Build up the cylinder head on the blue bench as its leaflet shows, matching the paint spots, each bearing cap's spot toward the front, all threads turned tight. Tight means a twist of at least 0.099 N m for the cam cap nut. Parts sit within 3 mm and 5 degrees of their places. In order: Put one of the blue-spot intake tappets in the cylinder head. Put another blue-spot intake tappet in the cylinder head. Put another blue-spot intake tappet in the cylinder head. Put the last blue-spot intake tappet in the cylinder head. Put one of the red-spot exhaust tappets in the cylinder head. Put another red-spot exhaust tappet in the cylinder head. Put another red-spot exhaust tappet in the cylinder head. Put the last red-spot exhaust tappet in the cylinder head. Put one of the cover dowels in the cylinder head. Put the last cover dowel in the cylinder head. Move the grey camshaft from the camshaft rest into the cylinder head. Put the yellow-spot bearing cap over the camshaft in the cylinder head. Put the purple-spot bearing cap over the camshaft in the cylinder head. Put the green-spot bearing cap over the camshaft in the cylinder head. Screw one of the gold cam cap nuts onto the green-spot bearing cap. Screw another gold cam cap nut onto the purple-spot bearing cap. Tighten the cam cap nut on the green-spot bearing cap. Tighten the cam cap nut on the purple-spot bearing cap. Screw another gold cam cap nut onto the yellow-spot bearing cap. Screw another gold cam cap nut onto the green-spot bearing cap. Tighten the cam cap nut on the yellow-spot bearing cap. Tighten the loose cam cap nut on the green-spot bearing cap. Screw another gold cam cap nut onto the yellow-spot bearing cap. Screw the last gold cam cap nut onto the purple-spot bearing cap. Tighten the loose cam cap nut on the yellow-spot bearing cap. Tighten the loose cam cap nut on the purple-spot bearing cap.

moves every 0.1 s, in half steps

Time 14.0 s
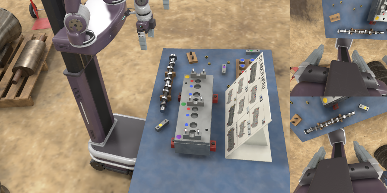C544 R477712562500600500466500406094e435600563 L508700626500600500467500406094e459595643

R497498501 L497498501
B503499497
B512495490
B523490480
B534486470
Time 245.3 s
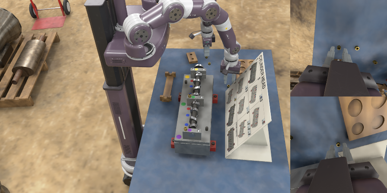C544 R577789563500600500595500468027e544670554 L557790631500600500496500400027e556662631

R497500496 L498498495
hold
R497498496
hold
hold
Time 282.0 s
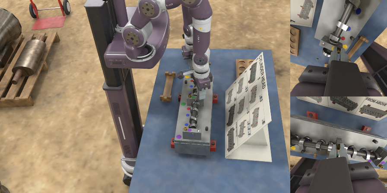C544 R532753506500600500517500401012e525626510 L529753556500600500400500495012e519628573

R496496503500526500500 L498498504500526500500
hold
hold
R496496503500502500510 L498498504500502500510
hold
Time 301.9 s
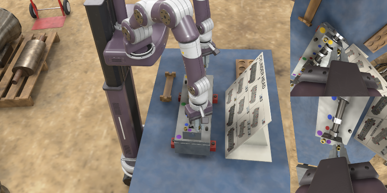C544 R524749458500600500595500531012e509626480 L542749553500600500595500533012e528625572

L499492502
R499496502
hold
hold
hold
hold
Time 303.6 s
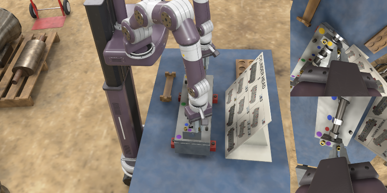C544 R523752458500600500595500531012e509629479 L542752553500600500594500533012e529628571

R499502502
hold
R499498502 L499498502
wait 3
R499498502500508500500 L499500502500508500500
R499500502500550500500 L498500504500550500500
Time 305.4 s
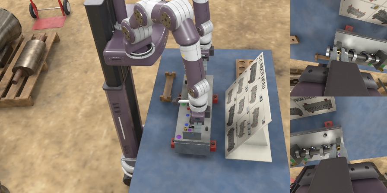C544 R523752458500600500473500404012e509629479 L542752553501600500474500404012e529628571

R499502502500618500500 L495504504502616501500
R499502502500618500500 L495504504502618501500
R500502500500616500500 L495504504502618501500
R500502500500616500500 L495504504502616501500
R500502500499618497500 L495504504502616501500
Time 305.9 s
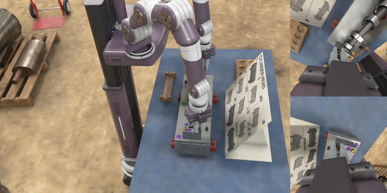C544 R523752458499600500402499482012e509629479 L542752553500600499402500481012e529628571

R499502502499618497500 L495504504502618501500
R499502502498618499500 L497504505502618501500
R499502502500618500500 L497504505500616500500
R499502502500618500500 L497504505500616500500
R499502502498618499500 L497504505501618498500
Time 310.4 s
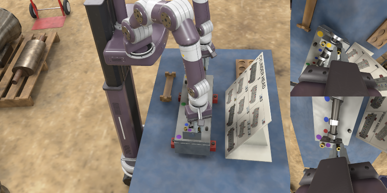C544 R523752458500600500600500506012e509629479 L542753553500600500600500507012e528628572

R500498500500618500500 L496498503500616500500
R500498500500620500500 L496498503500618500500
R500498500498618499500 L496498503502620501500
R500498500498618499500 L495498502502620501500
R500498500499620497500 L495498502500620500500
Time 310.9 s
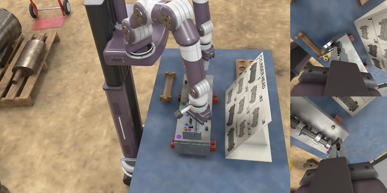C544 R523752458499600500549500413012e509630479 L542753553500600500550500413012e528629572

R499498502499620497500 L494498503500618500500
R499498502500620500500 L494498503502618501500
R499498502500618500500 L494498503502620501500
R499498502498616499500 L494498503502620501500
R499498502499618497500 L494498506502618501500
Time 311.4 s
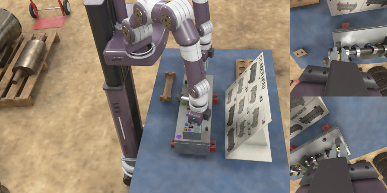C544 R523752458499600500442500418012e509630480 L542753553501600500444500417012e528629572

R499498502499618497500 L494498506502618501500
R499498502500616500500 L494498506502618501500
R499498502500616500500 L494498506502620501500
R499498502499618497500 L494498506502620501500
R499498502499618497500 L496498507502618501500
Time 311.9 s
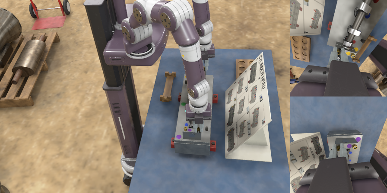C544 R523752458500600500401500517012e509630480 L542753553500600499401500515012e528629572

R499498502500616500500 L496498507503618499500
R499498502500616500500 L496498507503620499500
R499498502498616499500 L497498505502620501500
R499498502498616499500 L497498505500618500500
R499498502498614499500 L497498505500614500500
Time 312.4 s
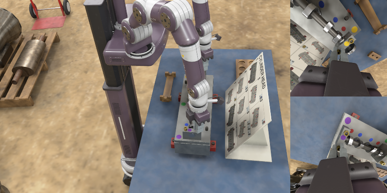C544 R523752458500600500472500596012e509630480 L542753553500600500470500595012e528629572

R499498502498594499500 L497498505500594500500
R500498500500570500500 L497498505500570500500
R500496500500546500500 L498498504500548500500
R500496500498526499510 L498498504500528500510
R500496500498512499500 L498498504500514500500
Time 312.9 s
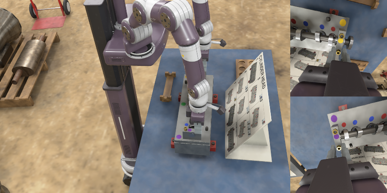C544 R524752458500600500522500598022e509630480 L542753553500600500519500598022e528629572

R498498504
hold
R498498504500490500500 L499498502500492500500
R499498502500450500500 L498498504500450500500
R499498502500406500500 L498498504500406500500
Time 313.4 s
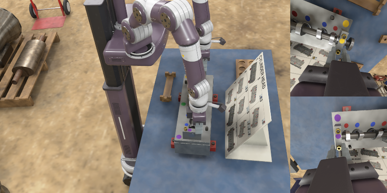C544 R524752458500600500496500600022e509630480 L542753554500600500494500600022e528629572

R498498504500386500500 L499498502500386500500
R498496504500384500500 L499498502500384500500
R498496504500384500500 L499498502500384500500
R498498504500384500500 L499498502500384500500
R499498502500384500500e504500493 L498498504500384500500e499500502
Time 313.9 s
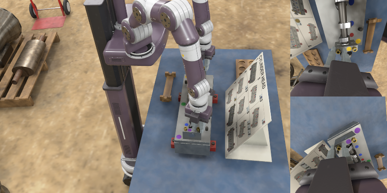C544 R524752458500600500408500540022e509630480 L542753553500600500408500538022e528629572

R497498501500382500500 L498498504500382500500
R497498501500382500500 L497500501500382500500
R498498504500384500500 L497500501500384500500
R498498504500384500500 L498498504500384500500
R498498504500384500500 L498498504500382500500
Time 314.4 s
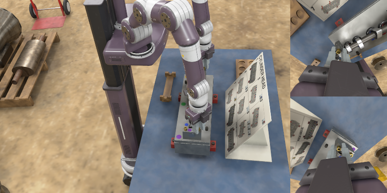C544 R524752458500600500424500435022e509630479 L542753553500600500426500433022e528629572

R498496504499384502500 L498498504500382500500
R499496502499382502500 L499498502500384500500
R499498502500382500500 L499498502500384500500
R499498502500384500500 L498498504498384499500
R499498502498384499500 L498498504498384499500
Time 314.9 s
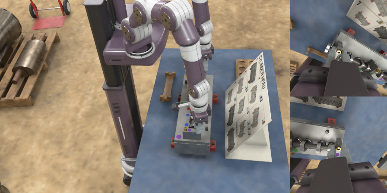C544 R524752458500600500526500403022e509630479 L542753553500600500528500404022e527629573

R498498504498384499500 L498498504500382500500
R496496503500384500500 L499498502500382500500
R499496502500382500500 L497498501500384500500
R499498502500382500500 L497498501498384499500
R499498502497386501500 L499498502498386499500
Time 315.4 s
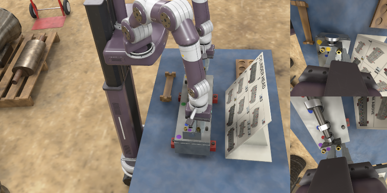C544 R524752458500600500598500482022e509630480 L542752553500600500599500483022e527629573

R499498502498400499500 L498498504500400500500
R498498504500420500484 L498498504500420500484
R496498503500454500500 L498498504500454500500
hold
L496500503
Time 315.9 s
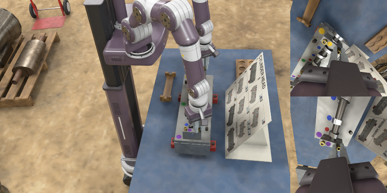C544 R523752458500600500595500530012e509630480 L542752553500600500595500532012e527629573

hold
hold
R500496500498550499500 L496500503500550500500
R500496500498600499500 L496500503500600500500
R500496500500616500500 L496500503500618500500
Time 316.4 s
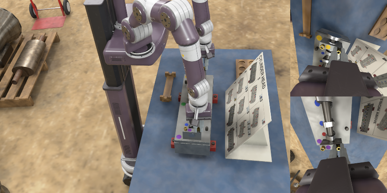C544 R523752458500600500598500482012e509630480 L542752553500600500599500485012e527629573

R500496500500618500500 L496500503500618500500
R500496500498618499500 L496500503500618500500
R500496500498618499500 L496500503500620500500
R499496502498618499500 L495500504502620501500
R499496502499618497500 L495500504502618501500
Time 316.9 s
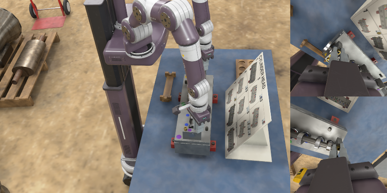C544 R523752458500600500527500404012e509630480 L542752553500600500529500404012e527629573

R499496502501618498500 L495500504500618500500
R499496502500618500500 L495500504500620500500
R499496502500618500500 L495500504502620501500
R499496502498618499500 L495500504502618501500
R499496502498618499500 L495500504502618501500
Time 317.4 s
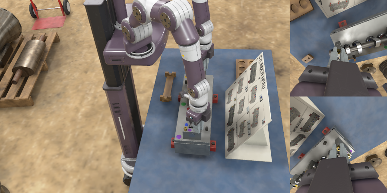C544 R523752458499600500424499434012e509630480 L542753553500600500427500432012e527629573

R499498502501616498500 L495500504502620501500
R499498502501616498500 L494500506500620500500
R499498502498618499500 L494500506500618500500
R499498502498618499500 L497500505503618499500
R499498502498616499500 L497500505503620499500
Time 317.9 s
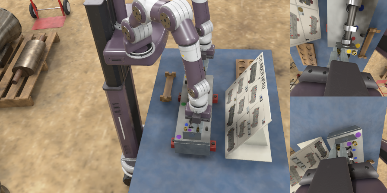C544 R523752458500600500408500540012e508630480 L542753553500600500407500537012e527629573

R499498502498616499500 L497500505502620501500
R499498502498616499500 L497500505500618500500
R499498502501616498500 L497500505500618500500
R499498502499612497500 L497500505500614500500
R499498502498592499500 L497500505500594500500
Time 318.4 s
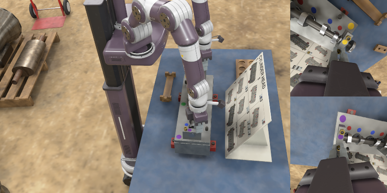C544 R523752458500600500492500600012e508630480 L542753553500600500489500599012e527629573

R499496502500568500500 L497500505500570500500
R500496500500544500500 L497500505500546500500
R500496500500526500510 L498500504500526500510
R500496500498512499500 L498500504502514501500
R498498504
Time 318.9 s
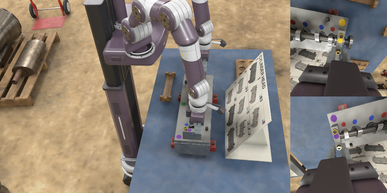C544 R524752458500600500522500597022e508630480 L542753553500600500520500598022e527630573

hold
R498498504500490500500 L498498504498492499500
R498498504500450500500 L498498504498450499500
R498498504500406500500 L499498502500406500500
R498498504500386500500 L499498502500386500500
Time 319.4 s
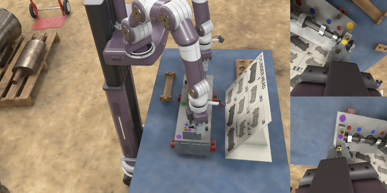C544 R524752458500600500474500597022e508630480 L542753553500600500472500596022e527629573

R499498502500384500500 L499498502500382500500
R499498502500384500500 L496498503500384500500
R498498504500384500500 L496498503500384500500
R496498503500382500500 L499498502500384500500
R497498501498382499500e506498494 L499498502500382500500e499502502
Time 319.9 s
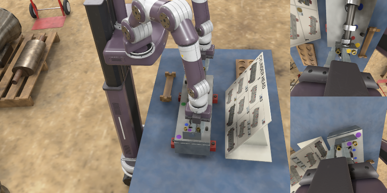C544 R523752458500600500402500518022e508630480 L542753553500600500401500517022e527629574

R499496502498384499500 L498500504500382500500
R498498504499384502500 L499498502500384500500
R498498504499384502500 L499498502500384500500
R498498504500384500500 L499498502500384500500
R499498502500384500500 L498500504500384500500
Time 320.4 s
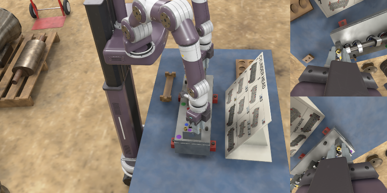C544 R524752458500600500440500420022e509630480 L542753553500600500442500418022e527630574

R499498502499382502500 L498498504500382500500
R498498504499382502500 L499498502498382499500
R498498504500384500500 L499498502498384499500
R497498501500384500500 L499498502500384500500
R497496501500384500500 L497498501500384500500
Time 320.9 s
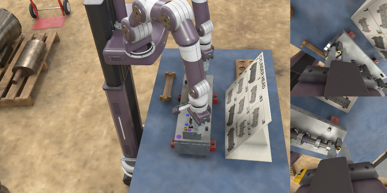C544 R524752458500600500547500412022e509630480 L542753553500600500549500413022e527630574

R499496502500384500500 L496500503500384500500
R499498502498384499500 L498500504500384500500
R498498504498382499500 L498498504500382500500
R498498504500386500500 L498498504498386499500
R499498502500400500500 L498498504499400497500
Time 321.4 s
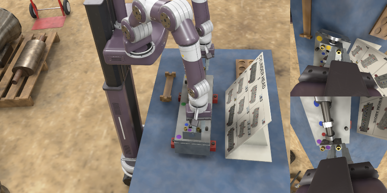C544 R524752458500600500600500501022e509630480 L542753554500600500600500503022e527630574

R499498502500420500484 L499498502500420500484
R498498504498454499500 L499498502500454500500
R498498504
hold
hold
R499498502500500500500
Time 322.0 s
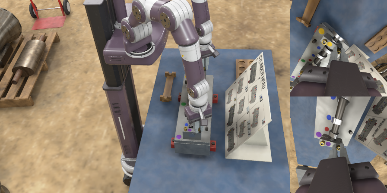C544 R523752458500600500595500530012e508630480 L542753553500600500595500532012e527630574

hold
hold
R499498502500550500500 L496500503500550500500
R499498502500600500500 L496500503500600500500
R499498502500616500500 L496500503500616500500
R501498503500618500500 L496500503500618500500
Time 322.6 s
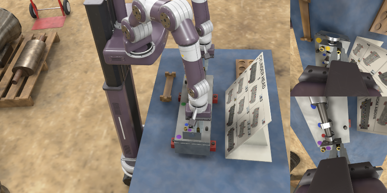C544 R523752458500600500596500472012e508630480 L542753553500600500596500474012e527630574

R501498503501620498500 L496500503502618501500
R501498503501618498500 L496500503502618501500
R501498503500618500500 L495500502501618503500
R501498503500618500500 L494500503501618503500
R501498503501618498500 L494500503500618500500
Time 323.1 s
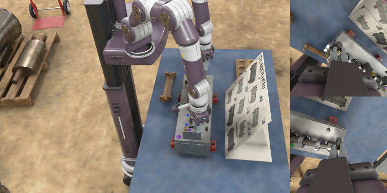C544 R523752458499600500516500401012e509630480 L542753553500600500518500402012e527630574

R502498501499618497500 L494500503500620500500
R502498501499618497500 L495500504502620501500
R502498501499618497500 L495500504502618501500
R502498501499618497500 L494500506502618501500
R500498500499618497500 L494500506502618501500
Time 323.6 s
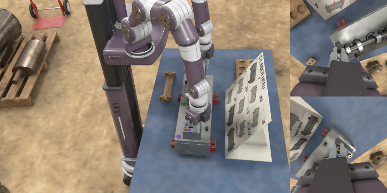C544 R523753459499600500418500443012e508630480 L542753553501600499419500441012e527630574

R500498500499618497500 L494500506502618501500
R500498500498618499500 L494500506503618499500
R500498500498618499500 L496500507503618499500
R500498500499618497500 L496500507502618501500
R500498500499618497500 L497500505502618501500
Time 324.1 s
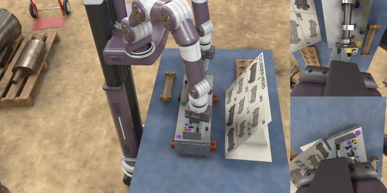C544 R523753459500600500413499549012e508630480 L542753553500600499412500547012e527630574

R500498500498620499500 L497500505503618499500
R500498500498618499500 L497500505501618498500
R500498500498612499500 L497500505500614500500
R499498502498592499500 L497500505502594501500
R499498502498568499500 L497500505502570501500
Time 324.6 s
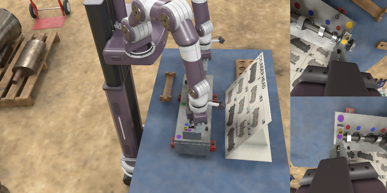C544 R524753458500600500492500600012e508630480 L542753553500600500489500599012e527630574

R499498502500544500500 L498500504500546500500
R499498502500524500510 L498500504500526500510
R499498502498512499500 L498500504500512500500
L498498504
hold
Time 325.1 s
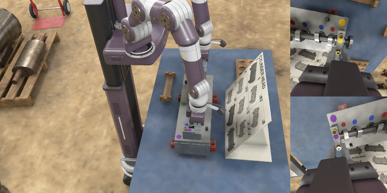C544 R524753458500600500522500597022e508630480 L542753553500600500520500598022e527630574

R496498503500490500500 L499498502500492500500
R496498503500450500500 L499498502500450500500
R499498502500406500500 L499498502500406500500
R499498502500386500500 L499498502498388499500
R498498504500384500500 L499498502498384499500
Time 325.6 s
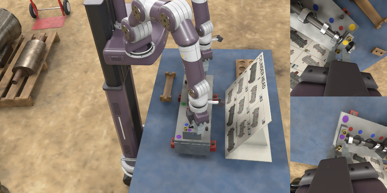C544 R524753458500600500463500593022e508630480 L542753553500600500462500592022e527630574

R498496504500384500500 L498498504500382500500
R499496502500384500500 L499498502500382500500
R499498502500382500500 L497500501500384500500
R498500504499382502500 L497500501500384500500
R498498504499384502500 L498498504500382500500
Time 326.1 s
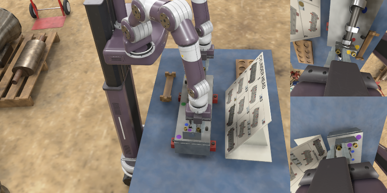C544 R524753458500600500400500507022e508630480 L542753553500600500400500505022e526630574

R499496502500384500500 L498498504500382500500
R499498502500384500500 L499498502500384500500
R497498501500384500500 L499498502500384500500
R496498503500382500500 L498498504498384499500
R498498504500384500500 L498498504498384499500
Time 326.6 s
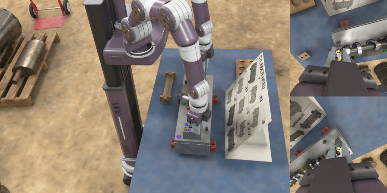C544 R524753458500600500450500413022e508630480 L542753553500600500452500412022e526630574

R498498504500384500500 L499498502500384500500
R499498502500382500500 L499500502500382500500
R499498502497384501500 L496500503500384500500
R499498502497384501500 L496498503498384499500
R498496504500384500500 L499498502498384499500
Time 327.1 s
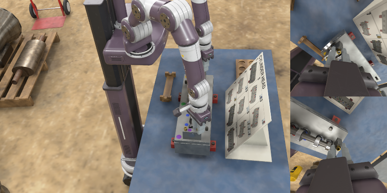C544 R524753458500600500556500417022e508631481 L542753553500600500558500419022e526630574

R498496504500382500500 L499498502500384500500
R499498502500384500500 L499498502500382500500
R499498502500386500500 L498498504500386500500
R497498501500400500500e504498493 L498498504500400500500e499500502
R496498503498420499484 L499500502498420499484
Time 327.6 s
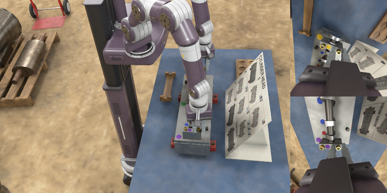C544 R524753458500600500600500501022e509630480 L542753553499600500600501503022e526630575

R498498504498454499500 L499500502499454497500
hold
hold
hold
hold
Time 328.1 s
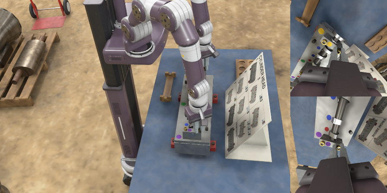C544 R523753458500600500596500530012e509630480 L542753553501600500595499532012e526630575

R499498502500550500500 L495498504501550503500
R499498502500598500500 L495498504501600503500
R499498502501614498500 L495498504500616500500
R501498503501618498500 L495498504500616500500
R501498503500618500500 L495498504502618501500
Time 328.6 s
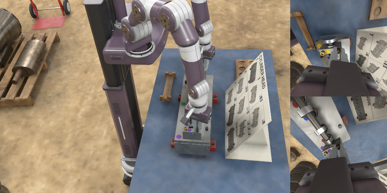C544 R523753458500600500581500441012e508630480 L542753553501600500583499444012e526630575

R501498503500616500500 L495498504502618501500
R501498503498616499500 L495498504502618501500
R501498503498616499500 L495498504502618501500
R502498501501616498500 L495498504502618501500
R502498501501618498500 L495498504502618501500
